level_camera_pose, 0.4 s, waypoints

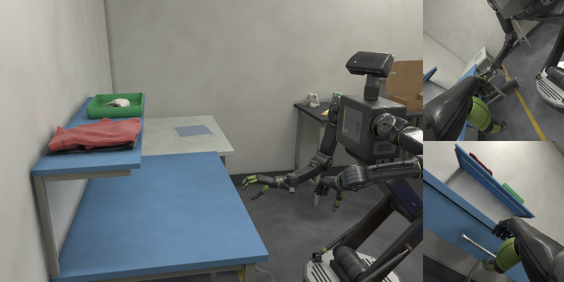R 170 807 1625, -78 62 -11, -61 -79 -10, 60, tips 15 10 124, 21 84 126, 4 84 125, -13 84 122, -27 87 109. L 442 667 1269, -12 97 23, 16 24 -96, 73, tips 15 -3 124, 21 -91 125, 4 -91 125, -13 -91 122, -27 -92 108. Base. Camera 1574, 0 31 95, 100 1 0
R543702656422562489439421490060t500500500i500500500m500500500r500500500l500500500 L610667567488597523516524404073t500500500i500500500m500500500r500500500l500500500 B500500500

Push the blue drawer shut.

R549697660422562490439422490076t500491500i500510500m500510500r500510500l500508497 L610667567488597522516524404073r500501500
